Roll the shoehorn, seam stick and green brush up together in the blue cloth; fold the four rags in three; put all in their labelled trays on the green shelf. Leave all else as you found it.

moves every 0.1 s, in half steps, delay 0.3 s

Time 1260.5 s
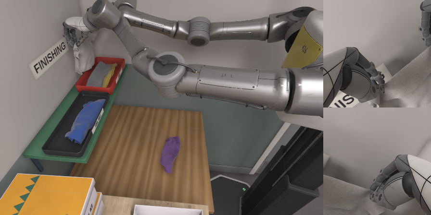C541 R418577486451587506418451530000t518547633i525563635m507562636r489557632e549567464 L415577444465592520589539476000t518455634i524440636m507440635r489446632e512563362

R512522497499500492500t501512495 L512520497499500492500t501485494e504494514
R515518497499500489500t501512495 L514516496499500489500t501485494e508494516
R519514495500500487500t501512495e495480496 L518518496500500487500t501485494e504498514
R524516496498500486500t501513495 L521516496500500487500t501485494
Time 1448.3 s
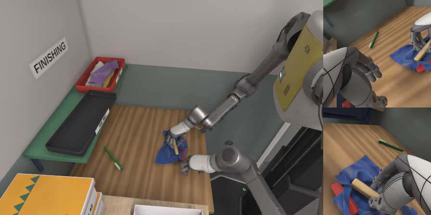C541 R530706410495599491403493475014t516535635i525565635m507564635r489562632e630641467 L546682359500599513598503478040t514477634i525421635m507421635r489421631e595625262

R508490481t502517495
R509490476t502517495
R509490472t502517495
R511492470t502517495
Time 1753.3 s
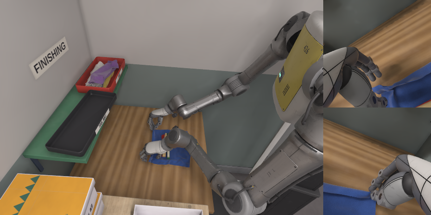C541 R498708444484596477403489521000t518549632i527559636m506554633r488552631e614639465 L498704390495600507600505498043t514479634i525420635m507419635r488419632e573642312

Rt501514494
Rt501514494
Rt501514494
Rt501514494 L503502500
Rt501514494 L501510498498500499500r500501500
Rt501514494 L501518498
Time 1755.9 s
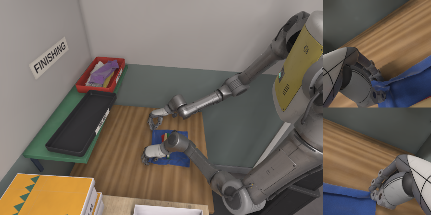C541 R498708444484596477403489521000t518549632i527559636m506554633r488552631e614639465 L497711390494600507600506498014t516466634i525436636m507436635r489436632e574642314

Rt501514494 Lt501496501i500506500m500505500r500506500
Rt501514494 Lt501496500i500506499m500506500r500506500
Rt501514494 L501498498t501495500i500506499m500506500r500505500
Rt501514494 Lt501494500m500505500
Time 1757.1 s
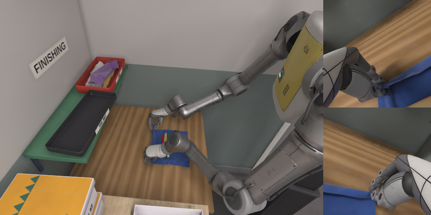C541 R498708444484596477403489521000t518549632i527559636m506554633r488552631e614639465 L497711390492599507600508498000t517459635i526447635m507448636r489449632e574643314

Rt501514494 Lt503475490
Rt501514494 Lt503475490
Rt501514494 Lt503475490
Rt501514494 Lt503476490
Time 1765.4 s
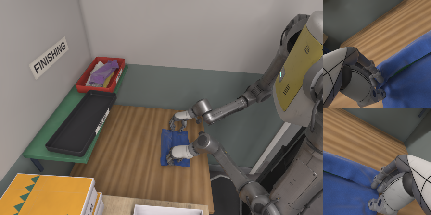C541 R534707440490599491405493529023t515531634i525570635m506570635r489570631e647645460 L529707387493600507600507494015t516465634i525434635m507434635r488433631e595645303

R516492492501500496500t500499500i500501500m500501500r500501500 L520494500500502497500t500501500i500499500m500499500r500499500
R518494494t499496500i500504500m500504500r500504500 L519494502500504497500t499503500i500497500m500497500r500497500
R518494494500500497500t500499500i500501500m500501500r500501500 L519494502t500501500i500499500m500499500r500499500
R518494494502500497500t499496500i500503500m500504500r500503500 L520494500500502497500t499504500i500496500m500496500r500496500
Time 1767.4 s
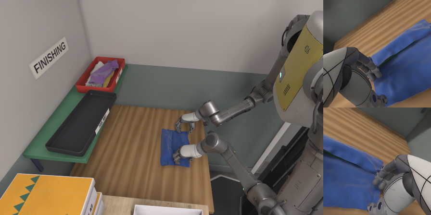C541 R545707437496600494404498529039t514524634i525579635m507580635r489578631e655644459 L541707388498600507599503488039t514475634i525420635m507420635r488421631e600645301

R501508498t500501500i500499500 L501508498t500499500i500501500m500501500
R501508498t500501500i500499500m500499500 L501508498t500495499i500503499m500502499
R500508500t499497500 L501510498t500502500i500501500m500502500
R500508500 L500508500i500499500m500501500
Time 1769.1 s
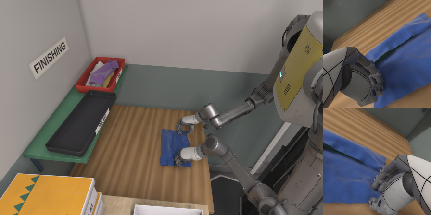C541 R546712437494600494404496529012t517540631i524566634m506571634r489569631e655645457 L541712388497600507599504489000t519451628i524439632m506434633r489432631e601645302

Rt499507498i500492498m500496500r500496500 L504500498t500491498i499505498m500502499r500504500
R503498500t499508497m500496499r500496500 L504500498500500503500t501482494i499510496m500504498
R503498500502500501500t500509497i499491497m500496500r500496500 Lt502479492i498512496m500506498
Rt500509497i498490497m500496500r500497500 L503500500500500503500t501486494i499508498
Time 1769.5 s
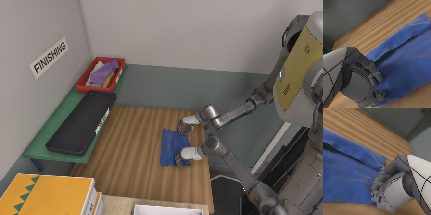C541 R546712437493600495404495529000t519550629i523561633m506564633r489566632e656645456 L542712388496600507599505489015t516463633i525432635m506432635r489433631e602645302

R503500500500500503500t500509496r500497500 Lt499494498i499505499r500501500
R503500500500500503500t500511496i499488496m500497499r500497500 L503498500500500503500t497513505i501496502m500498502r500503500
R503500500500500503500t500511496m500497499 L501498498t498509505i501499502m500500502r500504500
R503500500500500503500t500511495 Lt499506504i501500502m500502502r500505500
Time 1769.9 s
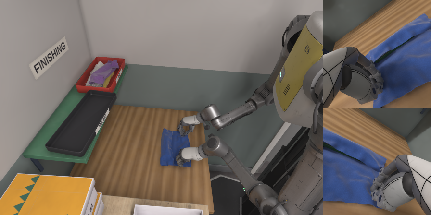C541 R546712437492600495404494529000t519551629i524561634m506560633r489561632e657645455 L542712388495600507599506489000t519449629i524439633m506437633r489436631e602645302

Rt500512494i497487495m500497499r500498500 L501500498500500503500t500500502i500503501m500504501r500505500
Rt500512494 Lt500498501i500505500m500505500r500505500e494500495
Rt500512495 Lt501496501i500506500m500506500r500505500
Rt500512495 L501502498t501496500i500507499m500506499r500505500
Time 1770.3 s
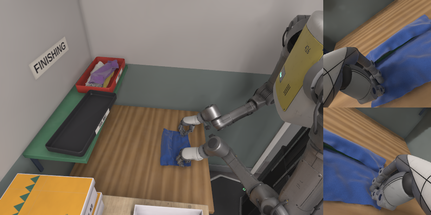C541 R546712437490599495405492529000t519552630i526560635m507558633r489558632e658645455 L542712388493600507599508489003t517456634i525437636m506438635r489440631e603645302

R501500498t500512495m499497500 Lt501496500i500507499m500505500
Rt500513494i498486495r500499500 Lt501496499i499504499m500501500
Rt500513494 Lt502485495i498508497m500504498
Rt501513494m500498499 Lt503475490i496514494m499507496
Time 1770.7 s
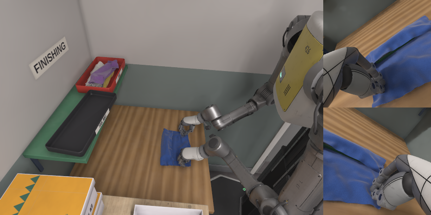C541 R546712437490599495405491529000t519552630i524560635m507557633r489556632e658645455 L542711388492599507599509489000t518454635i525442636m506444636r489447632e602645301

Rt501514494i497486494m500497499r500499500 Lt503471488i496517493m499508496
Rt501514494 Lt503473488
Rt501514493 Lt503474488
Rt501515493i498485494r500499500 Lt503476489
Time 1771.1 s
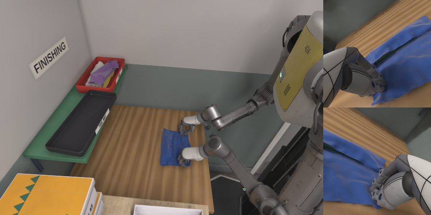C541 R546712437490599495405491529000t519552631i525560635m506555633r489555632e658645455 L542712388492599507599509489000t518452635i525443636m506446635r489449632e602645301

Rt501515493 Lt503476489
Rt501514493 Lt502476489
Rt501514493 Lt502476489
R501500498t501514493 Lt502476489
R498496499t501514493 L498496499t502476489
R496490499t501514494 L496490499t502476489
R493484499t501514494 L493484499t502476489
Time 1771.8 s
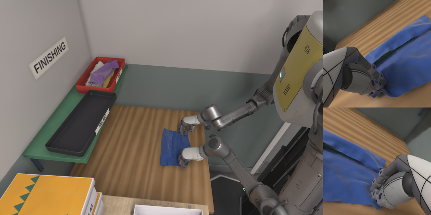C541 R546712437490599495405491529000t519552631i525560635m506555633r489554632e658645455 L542712388492599507599509489000t519448634i528443637m506449634r489449631e602645301

R493482499t501514493m500498499 L492482501t502476489
R493482499t501514493i497484494 L492482501t502476489
R493482499t501514493 L494484501t502476489
R492484501t501514493r500499500 L494484501t499506501i497503499m501496502r500496500
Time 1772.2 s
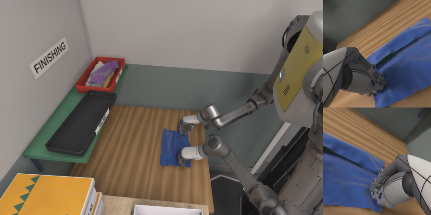C541 R545710437490599495405491529000t519552631i525560636m506554633r489554632e657645455 L541710388492599507599509489000t519448634i528443637m506450634r489449631e601645301

R492484501t501514493m500497499r500501500 L493484499
R493484499t501514493e491498508 L491482498
R493484499t501514493m500498499r500502500e493498509 L492482501t500502500m500496501
R497488500t501505497i498490496m500501500e495500506 L494488501t500502500
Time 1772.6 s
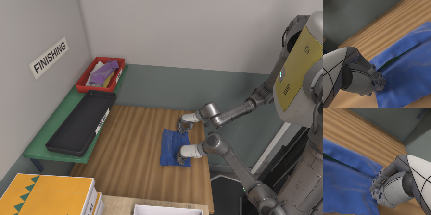C541 R543707437490599495405491529000t519553631i525560636m506554633r489553632e656645456 L539707389492599507599509489000t518451635i526442637m506449634r489447631e601645301

Rt499496500i499495498m500503501e498500503 Li500502499
Rt499493502i500497500m501503502 Lt500501500i500503499
Ri500498500 Lt500499499
Lt500498499i499503499
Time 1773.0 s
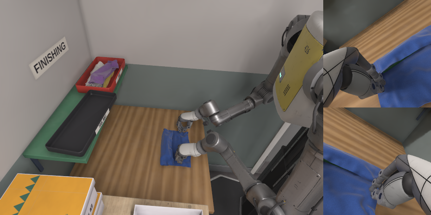C541 R542704437490599495405492529000t519551631i525560636m506554633r489555632e655645458 L537704389492599507599509489000t518453634i525443637m506448634r489445632e600645301

Rt500501500i499497499 Lt501497499
Rt502511496i498492497m499497499 Li499503499m500500501
Rt504520491i497488494m499495497 Lm500501500
Rt503516492i498490495
Rt501506497i499494497m500499499
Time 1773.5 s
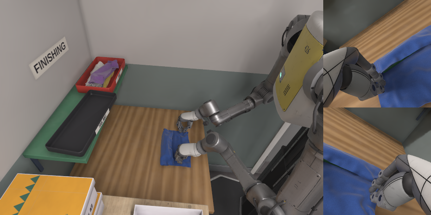C541 R542704437490599495405492529000t518545633i525558636m507557635r489555632e655645458 L538704389492599507599509489000t518454634i526444636m506446635r489445632e600645301

Rt499496501i500499500m500503501
Rt499495501
hold
Rt500501500i500498499m501500500
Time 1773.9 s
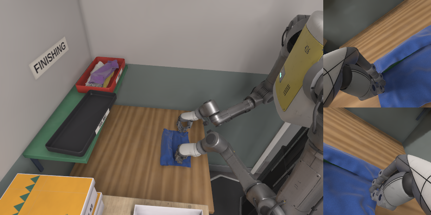C541 R542704437490599495405491529000t519550631i525558635m506554633r489555632e655645458 L538704389492599507599509489000t518454634i526444636m506447635r489445632e600645301

Rt499494502i501499501m501499501
Rt499496502m500498501
Rt500498501i500498500 Lt500498499
hold
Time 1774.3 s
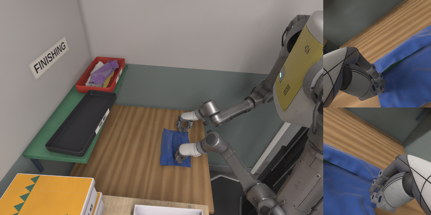C541 R542704437490599495405491529000t518545632i525557635m507557634r489555632e655645458 L538704389492599507599509489000t518454634i526444636m506447635r489445632e600645301

Rt500502500
Lt501496499
Rt500502501
Rt500503501i499499499
Rt500502500i499497499m500499500 Lt501497499
Rt501512495i498492497m500496498
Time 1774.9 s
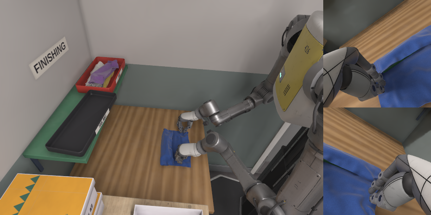C541 R542704437490599495405491529000t517543634i525556636m506555635r489555632e655645458 L538704389492599507599509489000t518454634i526444636m506447635r489445632e600645301

Rt502516493i498490496m500495497
Rt501512496i498493497m500497499
Rt500502499i499497499m500500501
Rt500501499i499498499m500500501
Rm500500499
Ri500498499
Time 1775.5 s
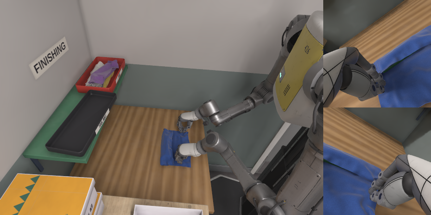C541 R542704437490599495405491529000t518546634i525555636m506554635r489555632e655645458 L538704389492599507599509489000t518454634i526444636m506447635r489445632e600645301

hold
hold
Li499502499
hold
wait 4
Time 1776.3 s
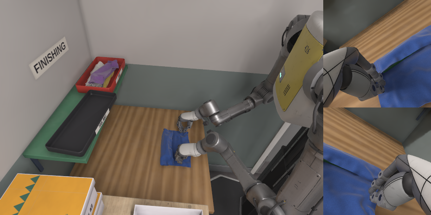C541 R542704437490599495405491529000t518545633i525555635m506554634r489555632e655645458 L538704389492599507599509489000t518454634i525444636m506447635r489445632e600645301

hold
Rt500503500i499497499
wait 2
Rt500503499
Rt500503499m500499500
Rt500503499
Rt500503499
Rt500503499
Rt500503499
Rt500501499i499499499m500501500r500501500 Lt500500499i500501499m500498500r500499500
Rt499500500i499500500m500502500r500502500 L504498498500500497500t500501499i500500499
R501500498501498498500t499496500i500505500m500507500r500506500 L505500497t499507500i500495500m500494501r500495500
R501500498500498497500t500498501i500502500m500504501r500503500 L504500495t499505501i500497501m500496501r500497500
R503500500t499495501i500505500m500505501r500505500 L504502495500502497500t499506500i500495500m500494500r500494500
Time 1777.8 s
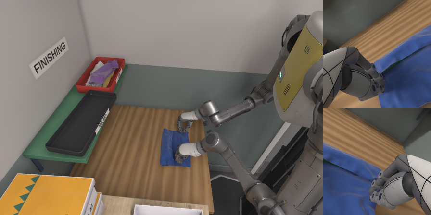C541 R542704437490599495405491529000t518545634i525555636m507554635r489555632e655645458 L538704389492599507599509489000t518454634i525444636m506447635r489445632e600645301

R503502500500500497500t500498500i500502500m500501500r500501500 L504502495t500502500i500498500m500497500r500497500
R503504500t499496500i500505500m500504500r500504500 L502502497t499504500i500495500m500494500r500495500
R501504498500498497500t500500499i500501500m500501500r500500499 L504502498500498497500t500502500i500498500m500497500r500498500
Rt500497500i500503500m500503500r500503500 L504504498t499505500i500495500m500495500r500495500
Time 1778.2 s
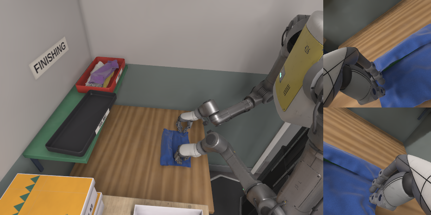C541 R542705437491599495404493528002t517541635i525559636m507560636r489560632e654644458 L538704388494600507599507489004t517460634i525440636m506441635r489440631e600645300

R502504501498498499500t500499500i500501500m500501500r500501500 L504504498500500497500t500501500i499499499m500499500r500498500
R503506500t499496500i500504500m500504500r500505500 L502504497t499504500i499496499m500496500r500496500
R503506500500500497500t500499500i500501500m500501500r500501500 L502504497t500501500i500498500m500498500r500498500
R501504498500500497500t499496500i500504500m500504500r500504500 L502506497500500497500t499505500i500495500m500495500r500495500
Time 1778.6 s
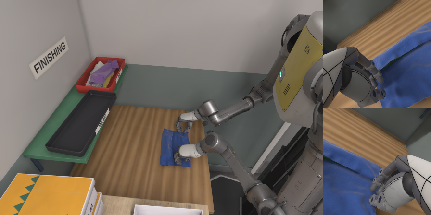C541 R542705437493600495404494527008t517539634i525563635m507563635r489563631e653644459 L539705387496600507599505489012t516464634i525435636m506435635r489435631e600645301

R500504500500498497500t500499500i500501500m500501500r500501500 L501506498t500502500i500498500m500498500r500498500
R500506500500498497500t499496500i500504500m500504500r500504500 L500506500t499505500i500495500m500495500r500495500
R503506500t499494500i500506500m500506500r500506500 L503506500501500498500t499507500i500493500m500493500r500493500
R501506498t498490500i500509500m500510500r500509500 L503506500t498509500i500491500m500490500r500490500
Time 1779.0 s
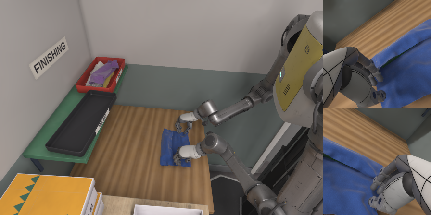C541 R542707437494600494404496527014t516536634i525566635m507566635r489566631e653644459 L539707387497600506599503489019t516467634i525431635m506432635r489431631e600645300

R501508498t498489500i500511500m500511500r500511500 L501508498t498509500i500491500m500491500r500491500
R501508498t498490500i500510500m500510500r500510500 L501510498
R501510498 L501510498e492500501
R501512498 L501512498
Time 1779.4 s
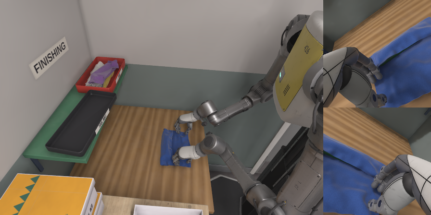C541 R542709437496600494403498526028t515529634i525573635m507573635r489573631e652644460 L539708387499600507599502489035t514475634i525423635m506423635r489423631e600645301

R500512500 L501512498
R502508501 L503508500
R503504500
hold
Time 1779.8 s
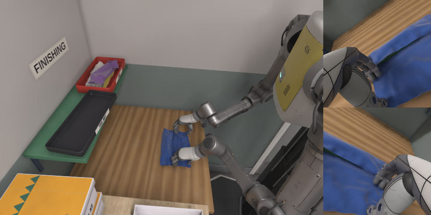C541 R542711437496600494403498526047t513519634i525582635m507583635r489583631e651645459 L539710387499600507599502489047t513481634i525418635m506418635r489417631e599645301

Lt500501500
Rt500502500i500499500m500498500r500499500 Lt500499500i500501500m500501500r500502500
Rt501505500i500498500m500499500r500495500 Lt500496500r500504500
Rt501512498i500495499m500497499r500494500 Lt501487498i500506499m500503499r500505500
Rt502520496i499491498m500496498 L501502498499500502500t502478496i499511499m500506499
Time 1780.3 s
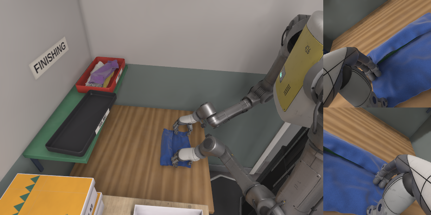C541 R542712437496600494403498526048t513519634i525583635m507583635r489583631e651645459 L539712387499600507599502489046t514480634i525418635m506418635r489417631e599645301

R503504500500500503500t502526493i499487497m500493498r500497500 Lt502476494i499513498m500508499r500503500
Rt501520495i499489498m500493499r500498500 Lt501482495i499511498m500508499r500504500
R503500500500500503500t500512497i500492499m500493500r500496500 L503498500500500503500t500489497i500509498m500508499r500506500
Rt499506499i500494500m500494500r500495500 Lt499495499i500506499m500506499r500507500
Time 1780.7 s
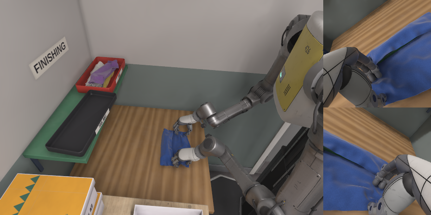C541 R542712437496600494403498526033t515530633i524577634m507580634r489578631e651645459 L539712387499600506599502489030t516468632i525424634m506421634r489422631e599645301

Rt499505499i500494499m500494500r500494500 Lt498497500i500504500m500505500r500506500
R501498498502500501500t499504499m500495500r500495500 Lt498499501r500505500
Rt499505499i500495499m500495500r500495500 L501500498502500501500t499498500i500504499m500503500r500504500
R503500500500500503500t499505499r500496500 L501498498500500503500t499499500i500504499m500503500r500504500
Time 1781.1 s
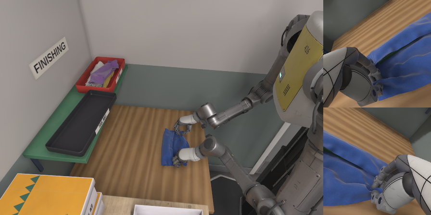C541 R542712437495600494403496526005t519548628i524566633m507572633r489574631e652645458 L539712387497600506599503489002t519451628i524435632m506430633r489427632e599645301

R503500500t499506498i499493498m499496499r500497500 Lt499498500i500505499m500503500r500503500
Rt499508497i499491498m499496499r500497500 L503498500500500503500t499492497i499508498m500504499r500502500
R503500500500500503500t500508497m500496499 Lt500490497i499508498m500504499r500502500
Rt500510496i499491497m500496499r500498500 L503500500500500503500t500489496i498510497m500505499r500502500
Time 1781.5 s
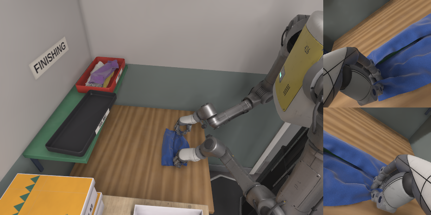C541 R542712437493600495403495526000t519550629i524564633m507567634r489567631e652645458 L539712387496600507599504489000t519452629i524436633m506434634r489434632e600645301

R503500500500500503500t500511496i499490497m500495499r500498500 Lt500488495r500502500
Rt500511496 L503500500500500503500t500487494i499512496m500505498r500503500
R501500498500500503500t500511495i498489496r500498500 L500498500t500487494i499512496
Rt500512495i498488496m500494498r500498500 L500498500500500503500t500487495
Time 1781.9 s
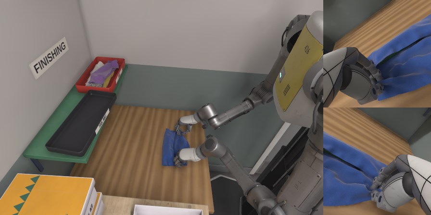C541 R542712437492600495404494526000t519549630i525564634m506565634r489564631e653645457 L539712387495600507599506489000t519451630i525437634m506437634r489437632e600645301

R501500498500500503500t500512495 Lt501487494m500504499
R502500501t500512495 L503500500500500503500t501486494i498512495r500501500
R502500501502500501500t500513494i498487495m500494498r500499500 Lt501486494i498513495m500504499
Rt500513494 Lt501486494
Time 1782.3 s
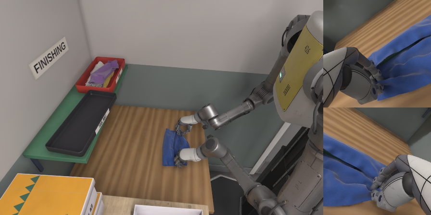C541 R542712437490599495404492526000t519550630i524564635m506564634r489561631e654645457 L539712387493600507599508489000t519451631i525437635m506439633r489440632e600645301

Rt500513494 L501498498t501486494
Rt500513494 Lt501486493m499504498r500501500
Rt500513494 Lt501486493
Rt500513494 Lt501486493
